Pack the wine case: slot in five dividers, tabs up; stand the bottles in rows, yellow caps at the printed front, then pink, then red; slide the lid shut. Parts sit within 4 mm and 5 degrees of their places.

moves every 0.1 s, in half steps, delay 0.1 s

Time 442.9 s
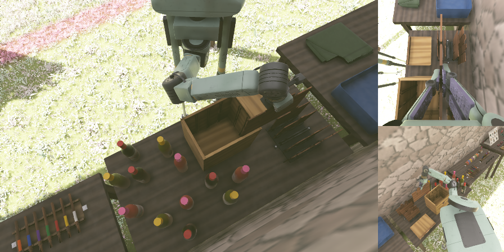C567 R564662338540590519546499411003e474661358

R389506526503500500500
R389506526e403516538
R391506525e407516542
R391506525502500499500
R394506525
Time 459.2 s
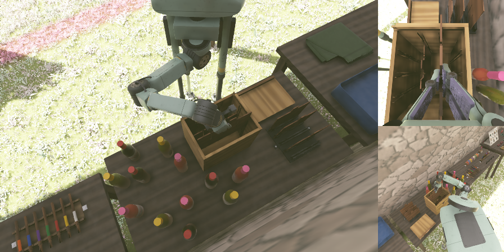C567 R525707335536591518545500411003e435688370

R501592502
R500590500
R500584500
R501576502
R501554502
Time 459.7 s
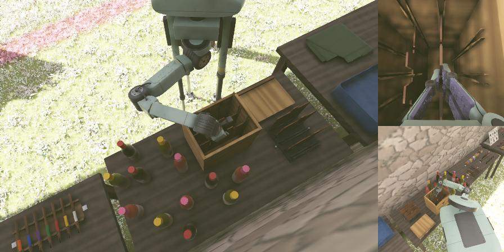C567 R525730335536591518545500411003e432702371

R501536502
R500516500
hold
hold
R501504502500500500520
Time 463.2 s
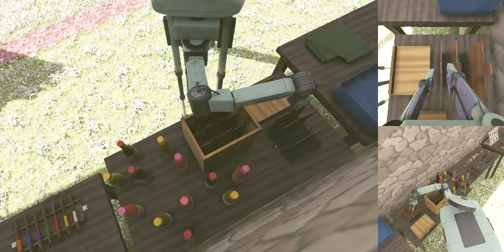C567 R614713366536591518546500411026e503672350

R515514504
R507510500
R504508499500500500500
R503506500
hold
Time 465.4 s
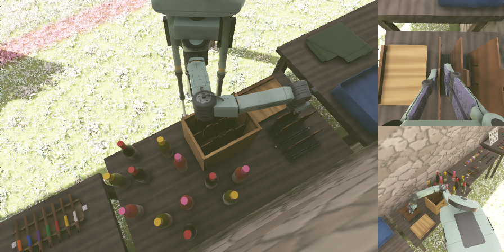C567 R616728366536591519546500411007e504679348

hold
hold
hold
R500494500
R500480500
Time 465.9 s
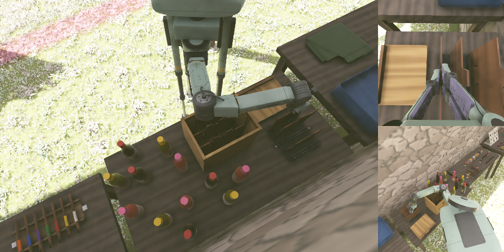C567 R616727366536591519546500411003e504679348

R500462500
R500442500
R499422498500504500500
R499404498500510500500e502464513
R496394501500516500500e506474511
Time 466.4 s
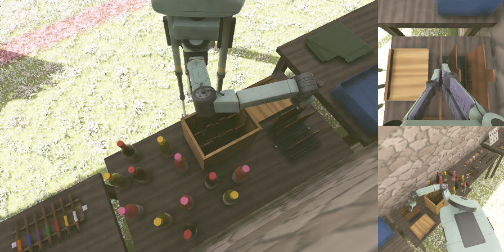C567 R616711366537591518543500410003e505672350

R492388499500522500500e510486507
R486390495500526500500e511492504
R482392493500528500500e512488506
R473394490500532500500e503476510
R463396488500536500500e487456520
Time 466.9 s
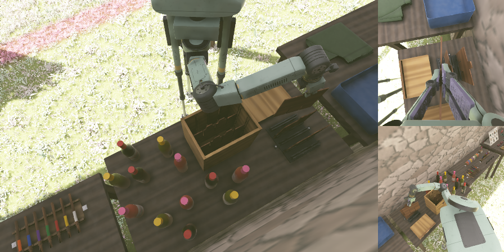C567 R611681365540591508520500402003e507667352

R449404486500536500500e478460517
R434412482500538500500e467470512
R422432476500538500500e451474512
R411448472500538500500e432474513
R407464472500538500500
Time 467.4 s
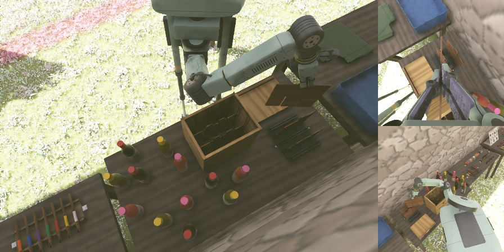C567 R593661359541591494486500401003e496658356

R402476473501538502500
R400486470500538503500
R400492470500538503500
R398498471501540502500e417504520
R394500472500540500500e418508521
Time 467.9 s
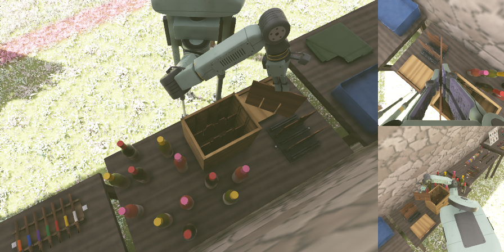C567 R567657352536591480452500412003e473656361

R392500469500538500500e412502536
R392500469501536502500e415498544
R389500469501538502500
R392500469501536502500
R392500469501532502500
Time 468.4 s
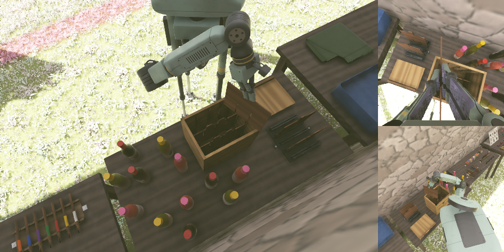C567 R538657344528591470426500433003e452658371

R389500469500530500500
R393500471498528501500e437510550
R394502469500524503500e439504558
R412504476501518502500e450508547
R438510484500510500500
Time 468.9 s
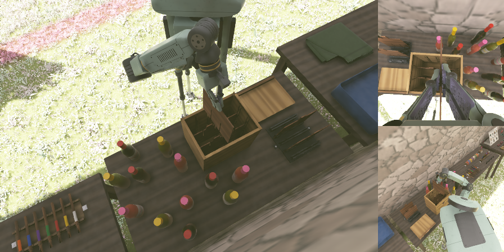C567 R511657336520591464412500452003e436661383

R466514491
R484514495e485504516
R493510498500502500500e490492520
R497508500e493488520
Re496490515
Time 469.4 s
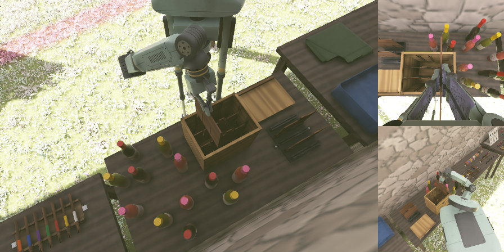C567 R506660335519591463411500454003e431662388

hold
R500500500
hold
hold
R502506499
R502512499500498500500
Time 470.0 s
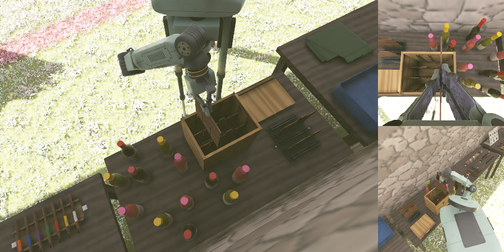C567 R506661335519591463411500454003e431661389

R502516499
R500516500
R502514496
R504512492
R504516492
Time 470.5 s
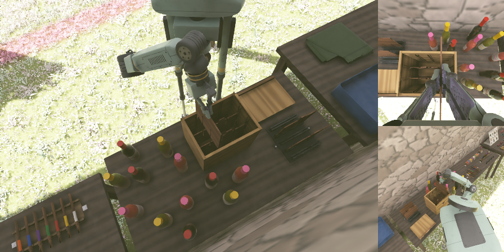C567 R507665334519591464412500453003e430664388

R502520496
R500530500
R500540503
R500546503
R498548501
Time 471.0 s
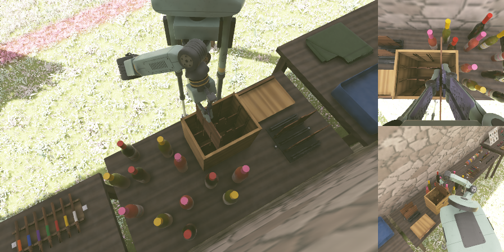C567 R507674334519591463412500453003e427668389

R498550501
R498552501
R498552501
R501552502
R500558500
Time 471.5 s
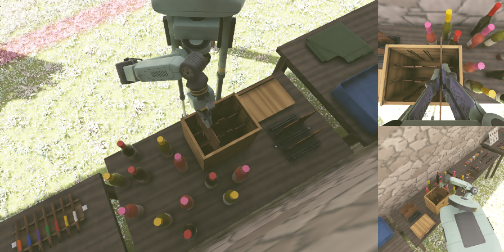C567 R506687334519591463412500453003e423676390

R500566500e487540500
R500568500e487544500
R500568500
R498564501
R501560502
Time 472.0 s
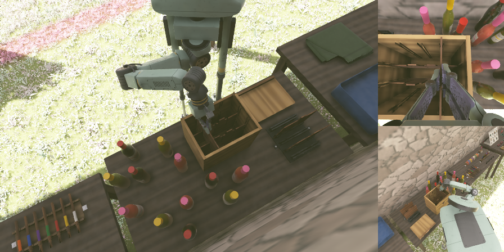C567 R506705334519591464412500453003e420686390

R501568502
R500574500
R498572501
R500562500
R501544502
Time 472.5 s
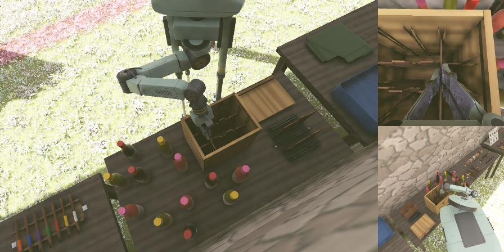C567 R506723334519591463412500453003e417696392

R501530502
R501514502
hold
hold
R500502500501500502515
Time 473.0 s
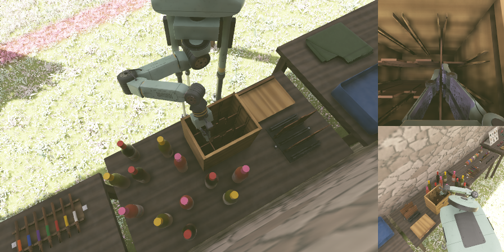C567 R506727334519591463411500453003e417698393

hold
R500500500
hold
hold
hold
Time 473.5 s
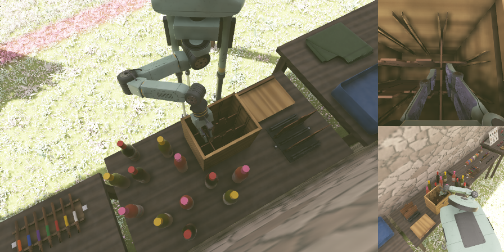C567 R506727334519591464412500453021e417698393

R500498500
R500486500
R500470500
R500444500
R503422500500496500500e510466487
R517410502500490500500
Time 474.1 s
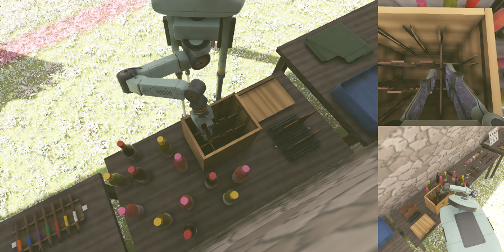C567 R507716334519591464412500453021e418692391

R534412505500482500500
R563434510500474500500
R586460515502470499500
R600482517500466500500
R607494519500464500500
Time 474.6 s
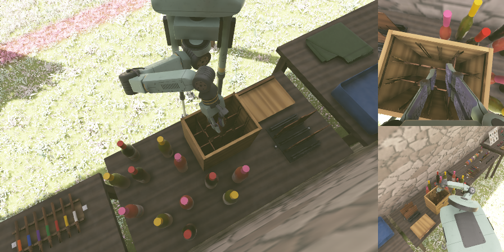C567 R524701337527591469425500433021e429682379

R603500520500462500500
R602502519500460500500
R596502518500460497500e564506442
R593500518500460497500e568508444
R589500518499462498500e568502451
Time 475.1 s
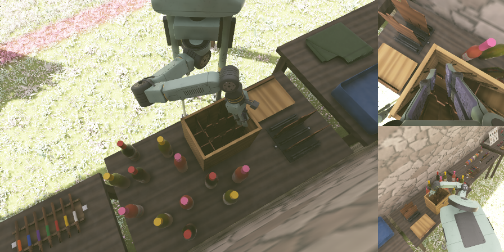C567 R550701342536591481453500412021e446681363

R590500520500462500500e572500453
R589500518500462500500e575504456
R586500515499462498500
R588500517499462498500
R590500517500462500500
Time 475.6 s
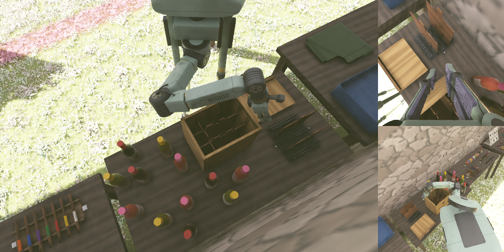C567 R574701347540592494487500401021e466681352

R592500519500462500500
R594500519499462498500
R599500518500462497500
R602502519499462498500
R608506521500462500500
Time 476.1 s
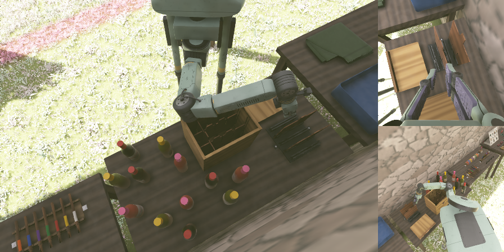C567 R599701352539592509522500402021e492681347

R607514522500466500500
R590534517499472498500
R570552513499478498500
R542554506499486498500
R521546504500492497500
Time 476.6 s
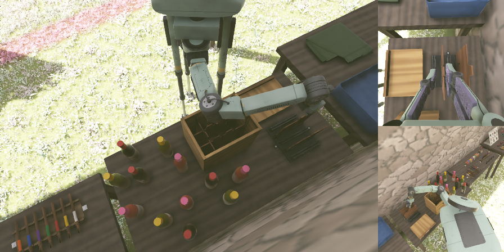C567 R621711356535592518545500411021e514685347

R506528501
R500518500
R499510498
R499508498
hold
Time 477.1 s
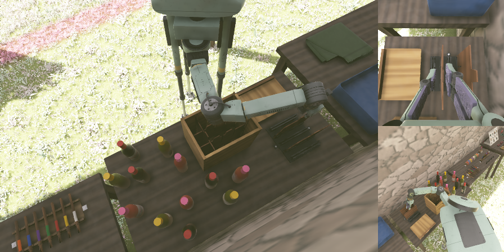C567 R621715356536591519546500411021e514688347

hold
hold
R500510500500500500505
R500524500
R500542500
R500552500e498534494
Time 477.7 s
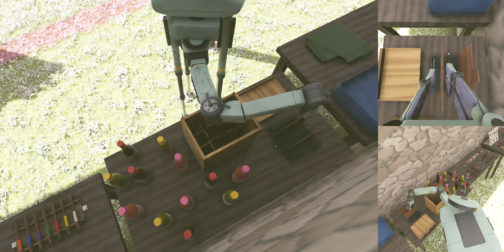C567 R621719356536591519546500411026e513691346

R500546500
R500530500
R499516498
R500506500
hold
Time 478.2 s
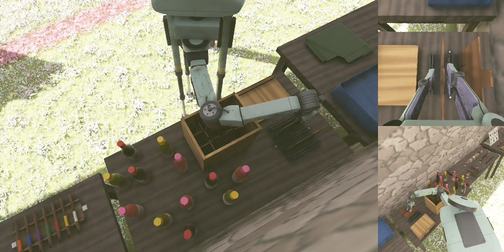C567 R621728356536591519546500411026e512696345

hold
R500500500500500500474
hold
hold
hold
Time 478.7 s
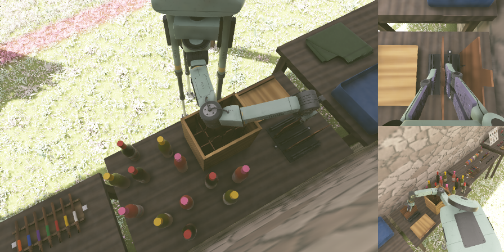C567 R621728356536591519546500411011e512696345

hold
hold
hold
hold
R500492500
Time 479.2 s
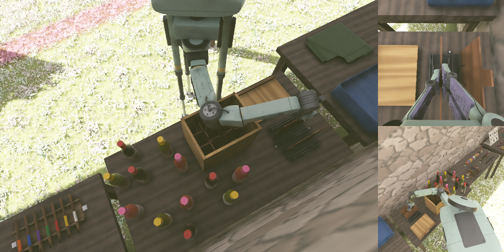C567 R621728356536591519546500411003e512696345

R500482500
R500464500
R500446500
R500426500500504500500
R500410500500508500500
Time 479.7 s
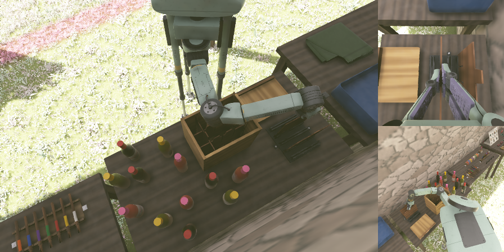C567 R621716356536591518545500411003e513690346

R497400500498514501500
R494394499500522500500
R489394498500528500500
R484392495500530500500
R478394494500534500500
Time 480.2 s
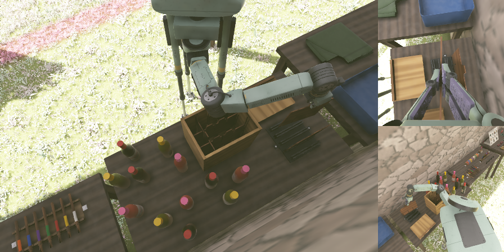C567 R619689356539592511526500403003e514672351

R472398496500536500500
R462406493500536500500e480446523
R450412493500536500500e481466514
R438428491500538500500e469476508
R429442488500538500500e453472510
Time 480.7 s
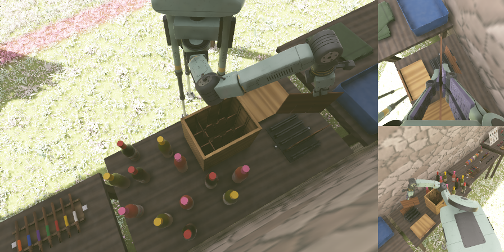C567 R608665354541591497492500400003e508660356

R422456489498536501500e438472511
R414466489498536501500
R413478488500536500500
R409488486501538502500
R406492485501538502500
